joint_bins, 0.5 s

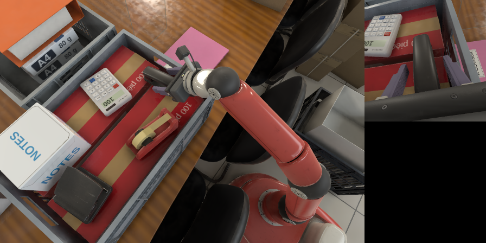R joints -7 18 -10 53 10 58 172, 699 20 245, 77 7 -63, 9 -100 0, 66. Torso joints 194. Camera 454 265 808, 20 -29 -94, -79 -61 2

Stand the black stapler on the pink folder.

128 128 128 129 128 127 128 59 128
